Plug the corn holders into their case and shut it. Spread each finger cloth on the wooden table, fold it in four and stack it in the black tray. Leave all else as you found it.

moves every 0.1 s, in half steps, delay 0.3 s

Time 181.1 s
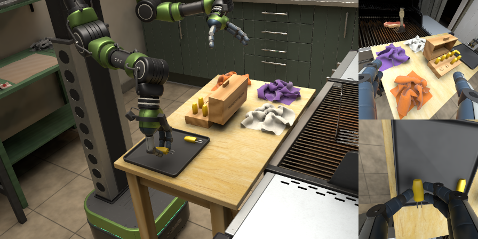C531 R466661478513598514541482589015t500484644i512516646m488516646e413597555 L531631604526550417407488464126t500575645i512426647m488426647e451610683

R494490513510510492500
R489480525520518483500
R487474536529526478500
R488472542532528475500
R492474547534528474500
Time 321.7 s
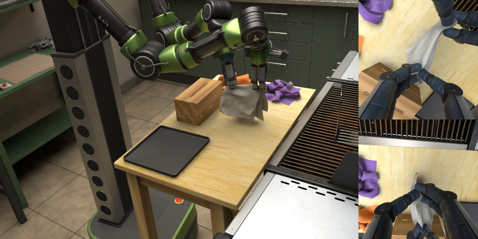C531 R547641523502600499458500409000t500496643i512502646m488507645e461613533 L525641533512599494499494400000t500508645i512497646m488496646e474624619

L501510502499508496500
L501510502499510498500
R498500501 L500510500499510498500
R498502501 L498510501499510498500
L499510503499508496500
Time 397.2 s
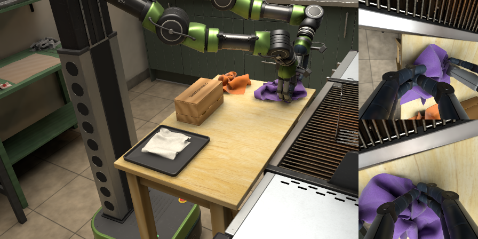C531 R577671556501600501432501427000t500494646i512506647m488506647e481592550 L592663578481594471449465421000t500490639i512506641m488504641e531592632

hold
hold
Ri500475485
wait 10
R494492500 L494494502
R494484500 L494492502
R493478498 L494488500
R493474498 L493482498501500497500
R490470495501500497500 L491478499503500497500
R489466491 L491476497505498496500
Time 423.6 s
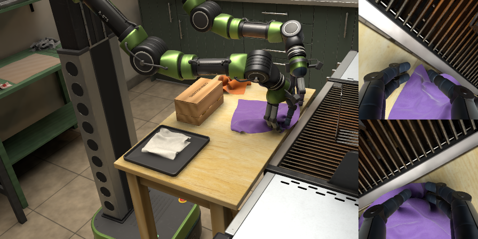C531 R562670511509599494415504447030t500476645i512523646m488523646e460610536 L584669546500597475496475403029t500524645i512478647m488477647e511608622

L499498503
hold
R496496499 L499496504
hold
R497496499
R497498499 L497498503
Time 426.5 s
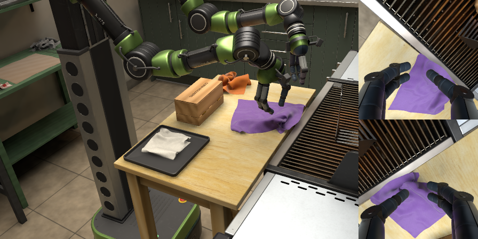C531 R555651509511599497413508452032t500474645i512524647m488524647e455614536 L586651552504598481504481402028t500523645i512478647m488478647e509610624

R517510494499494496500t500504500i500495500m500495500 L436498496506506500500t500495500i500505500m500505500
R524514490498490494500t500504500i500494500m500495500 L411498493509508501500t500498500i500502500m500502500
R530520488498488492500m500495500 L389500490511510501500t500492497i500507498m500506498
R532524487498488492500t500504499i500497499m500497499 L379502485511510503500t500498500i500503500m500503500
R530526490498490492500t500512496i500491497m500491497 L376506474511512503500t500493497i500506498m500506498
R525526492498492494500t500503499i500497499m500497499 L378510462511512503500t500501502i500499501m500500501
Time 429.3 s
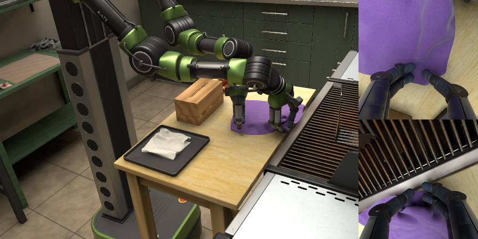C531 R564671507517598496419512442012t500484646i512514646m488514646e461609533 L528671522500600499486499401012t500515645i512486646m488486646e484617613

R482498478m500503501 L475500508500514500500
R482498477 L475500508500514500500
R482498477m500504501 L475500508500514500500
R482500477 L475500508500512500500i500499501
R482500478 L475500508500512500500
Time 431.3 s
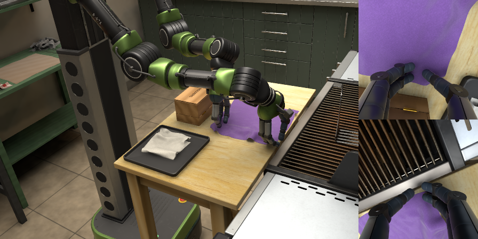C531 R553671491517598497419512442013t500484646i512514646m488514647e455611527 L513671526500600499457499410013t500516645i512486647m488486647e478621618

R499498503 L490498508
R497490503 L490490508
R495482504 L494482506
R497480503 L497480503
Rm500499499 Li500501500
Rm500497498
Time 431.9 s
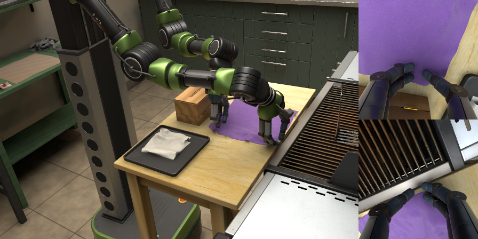C531 R553670491517598497419512442014t500484646i512514646m488517648e455611528 L512671527500600499457499410013t500516645i512485647m488485647e478622619

hold
hold
R499498503m500499500
hold
hold
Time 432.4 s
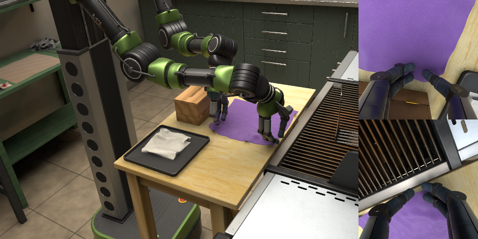C531 R553668491517598497419512442013t500484646i512514646m488515646e454612528 L512669527500600499457499410013t500516645i512486647m488485647e478622619

R499498504 L501498502
hold
R501498504
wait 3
R491476505t500496500i500504500m500504500 L506480504500498500500t500504500i500495500m500496500
R484458509t500491500i500509500m500509500 L514462510500494500500t500511500i500488500m500489500
R480452511 L528454522500484500500
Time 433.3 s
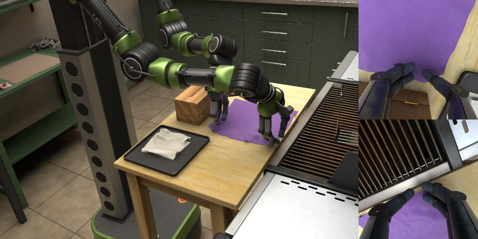C531 R553668491517598497419512442013t500484646i512514646m488514647e455611528 L512669527500600499457499410013t500516645i512486647m488485647e478622619

R480464511 L542460537500474500500t500507500
R484476509 L559464552500466500500
R486482509 L571464561500458500500
R481482513 L578464565500454500500
R473480515501502502500 L580466564502452499500
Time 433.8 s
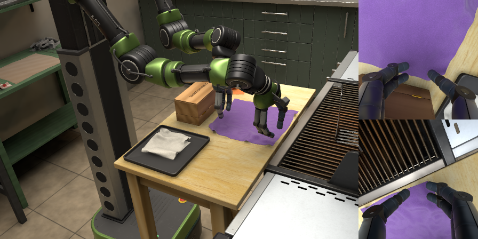C531 R550661493518598496419512442030t500476646i512523646m488523647e452613529 L517662530500600499466499406034t500526646i512475647m488475647e479622620

R465478522501506504500 L578472559502452499500
R459480528502512506500 L578480550502452499500
R452486539504520507500 L574490541502452499500
R444490548506526511500 L574496533501452497500
R435494559506534513500 L573502524501452497500
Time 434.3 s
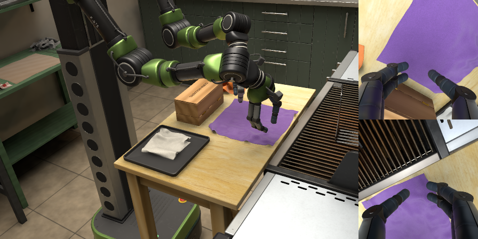C531 R546658495516599496418512444030t500476646i512523646m488523647e449616531 L534655543499600499499499400036t500527646i512474647m488474647e481623625

R425498567506538517500 L570506521499454498500
R419502575506540517500 L563506517500458500500
R416506578508540516500 L551506515500466500500
R419514575506530513500 L533502510499476498500
R426522569504518507500
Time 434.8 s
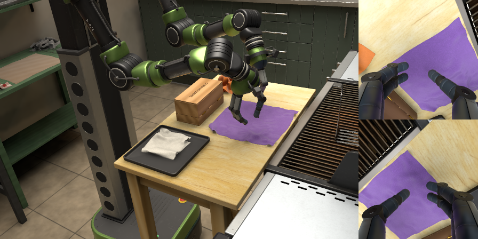C531 R533656506507600498407506463031t500476646i512523646m488523647e439623539 L549656549500600500533500405036t500527646i512474647m488474647e485622626

R440524555501508504500 L505500503
R455520542
R475512525
R487506513
hold
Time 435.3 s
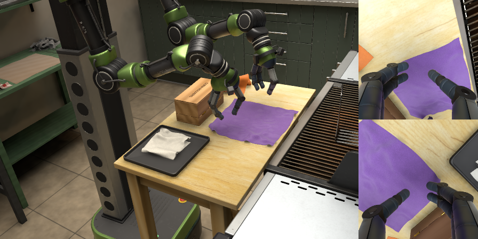C531 R518660520501600500402501479031t500476646i512523646m488523647e425628549 L555656550500600500545500411036t500527646i512474647m488474647e487622625

hold
hold
hold
hold
R496508501
R494520502 L499498503
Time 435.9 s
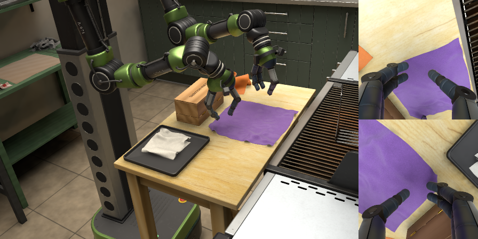C531 R516661522500600500402500479031t500476646i512523646m488523647e421629550 L555656550500600500545500411036t500527646i512474647m488474647e487622625

R490532503
R489540504499500498500
R489540504
R490536503501500497500
R494526502
R496518501
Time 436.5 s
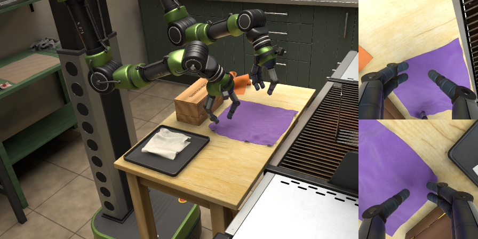C531 R515666523500600500402500479031t500476646i512523646m488523647e419630551 L555656550500600500545499411036t500527646i512474647m488474647e487622625

hold
hold
hold
Rt500506500i500496500m500495500
hold
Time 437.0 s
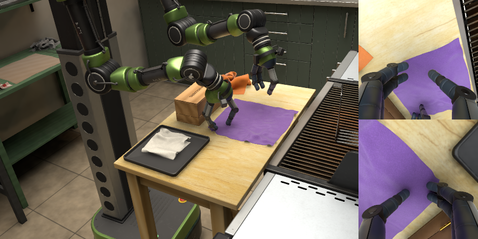C531 R514671523501600501402501479031t500476646i512523646m488523647e417630552 L555656550500600500545500411036t500527646i512474647m488474647e487622625

Rt500506499i500496500
Rt500506499i500496500m500495500
Rt500505500i500496500m500495500
Rt500504500i500496500
Rt500504500i500496500m500495500
Rt500505500i500496500m500496500
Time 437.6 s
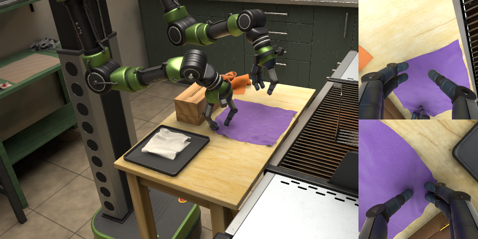C531 R513671523501600501402501479019t500482645i512519646m488518646e417630552 L555656550500600500545500411036t500527646i512474647m488474647e487622625

Ri500496500m500496500
Rt500505500i500496500m500496500
Rt500505500i500496500m500496500
Rt500505500i500496500m500496500
Rt500505500i500496500m500495500
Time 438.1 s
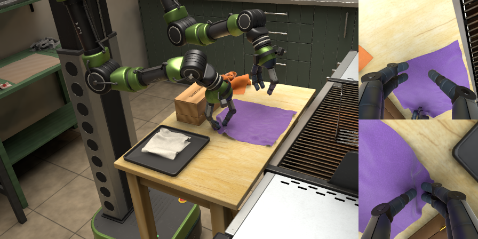C531 R513671523501600501402501479006t500489645i512513646m488512646e417630552 L555656550500600500545499411036t500527646i512474647m488474647e487622625

Rt500505500i500496500m500495500
Ri500496500m500495500
Ri500495500m500494500
Rt500501499i500494500m500493499
Ri500493499m500494499
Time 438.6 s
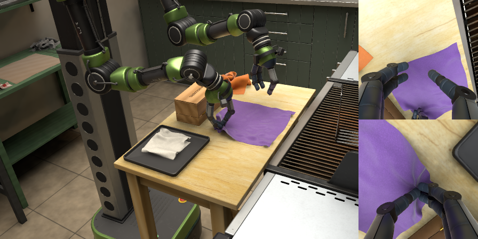C531 R514671523501600501402502479000t500495646i512508647m488507647e417630552 L555656550500600500545499411036t500527646i512474647m488474647e487622625

Rt500506498i500496498m500495498
Rt500513495i500493496m500491496
Rt500519491i500489494m500487493
Rt500519489i500486493m500485492
hold
Rt500516491
Ri500488494
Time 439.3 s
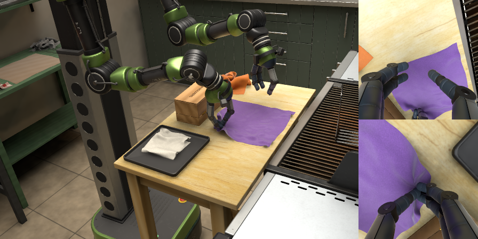C531 R514671523501600501402501479000t500497646i512505647m488503647e417630552 L555656550500600500545500411036t500527646i512474647m488474647e487622625

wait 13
R500502500
hold
hold
Rm500487494
hold
hold
R498496501497500505500
R498492501497500509500
R501488502497500511500
R501486502496500514500
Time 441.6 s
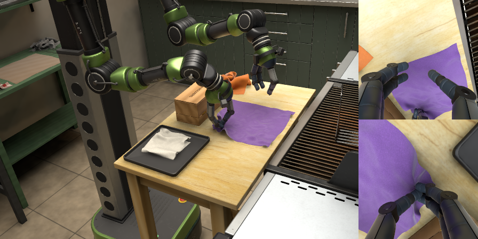C531 R514671523501600501402501479000t500499645i512503646m488502647e417630552 L555656550500600500545499411036t500527646i512474647m488474647e487622625

R503486503495500518500
R503488503495500523500
R505486503494500527500
R507486502495500529500
R508486504494500532500
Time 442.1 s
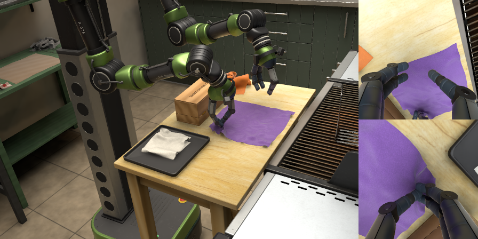C531 R514669523491600498403491479000t500499645i512503646m488502647e421629551 L555656550500600500545499411036t500527646i512474647m488474647e487622625

R508486504494500532500
R508486504492500532500t500496501i500501500m500502500
R506486504493500530500t500495501
R505488503494500527500m500502500
R503490503495500523500t500499500m500500499
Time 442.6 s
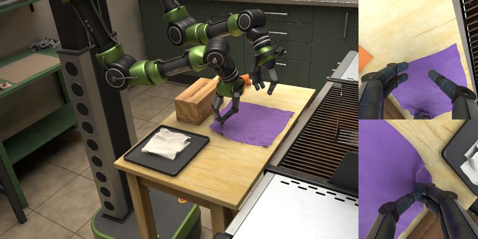C531 R515667523468594493408467480000t500498645i512504646m488503647e435625548 L555656550500600500545500411036t500527646i512474647m488474647e487622625

Rt500501499i500499499m500499499
R501496502498500507500i500498499
Rt500502499m500498499
hold
R498498501
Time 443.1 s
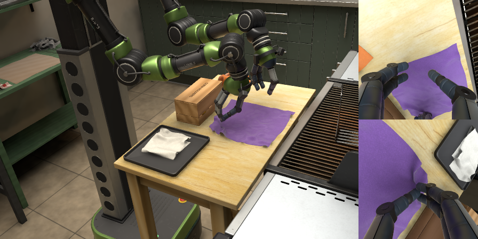C531 R516665523454588490413453482000t500496645i512504646m488504646e443622547 L555656550500600500545500411036t500527646i512474647m488474647e487622625

hold
R498500501501500497500t500499500i500501500m500501500
R498500501501500491500t500489501i500510501m500511501
R498500501503500484500t500478501i500520501m500520501
R496500499504500480500t500477500i500523500m500523500
R496502499503500478500t500484500
R496502499505500477500
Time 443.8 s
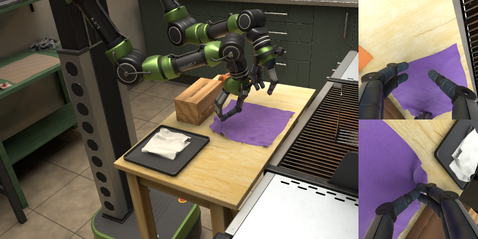C531 R516665523455589491413455481000t500493645i512506646m488506646e443623547 L555656550500600500545500411036t500527646i512474647m488474647e487622625

R497502499505500477500
R497500499505500477500
R496502499505500477500
R496500501505500477500
R496502501505500477500
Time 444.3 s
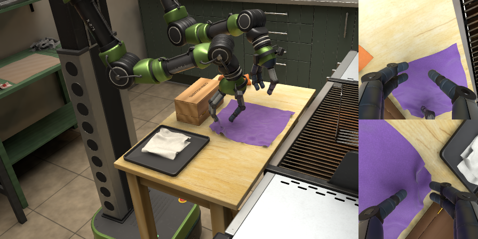C531 R516666523471596494407470480041t500470645i512529646m488529646e434626548 L555656550500600500545500411036t500527646i512474647m488474647e487622625

R496502501505500475500
R497502499505500475500
R496502499505500475500
R497506499504500480500
R498512501503502484500
